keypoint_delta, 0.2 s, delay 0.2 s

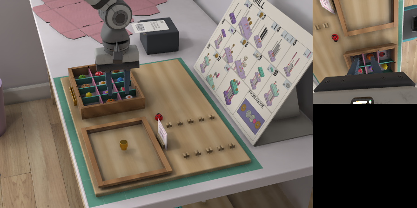R -110 722 1148, -2 100 0, -98 -2 -20, 34. Base. Camera 795, -1 56 83, 100 1 0

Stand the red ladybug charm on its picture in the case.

R588502461501500494500500506 B500500500
